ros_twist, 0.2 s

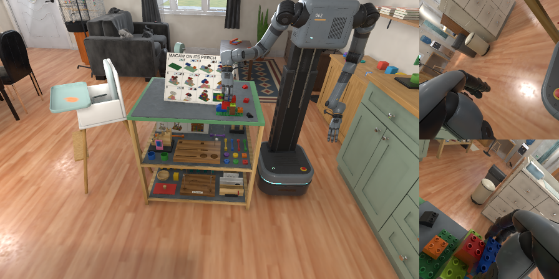R 259 -521 911, 0 -1 -100, 100 -4 0, 57, tips 17 10 123, 27 84 124, 6 84 124, -14 43 56. L 112 261 541, 20 14 -97, -85 52 -9, 96, tips 17 13 122, 29 -106 123, 6 -107 125, -18 -107 121. Base. Camera 1532 -633 1520, -81 1 -59, -1 100 2

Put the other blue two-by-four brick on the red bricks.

right_twist: {linear: {x: 0.002, y: -0.001, z: -0.015}, angular: {x: 0.00, y: 0.00, z: 0.00}}
right_gripper: {position: 0.043}
right_thumb: {thumb_x: 0.000, thumb_y: 0.000, thumb_z: 0.000}
right_index: {index_x: 0.000, index_y: 0.000, index_z: 0.000}
right_middle: {middle_x: 0.000, middle_y: 0.000, middle_z: 0.000}
right_ring: {ring_x: 0.000, ring_y: 0.000, ring_z: 0.000}
left_twist: {linear: {x: 0.000, y: 0.000, z: 0.000}, angular: {x: 0.00, y: 0.00, z: 0.00}}
left_gripper: {position: 0.096}
left_thumb: {thumb_x: 0.000, thumb_y: 0.000, thumb_z: 0.000}
left_index: {index_x: 0.000, index_y: 0.000, index_z: 0.000}
left_middle: {middle_x: 0.000, middle_y: 0.000, middle_z: 0.000}
left_ring: {ring_x: 0.000, ring_y: 0.000, ring_z: 0.000}
cmd_vel: {linear: {x: 0.000, y: 0.000}, angular: {z: 0.00}}
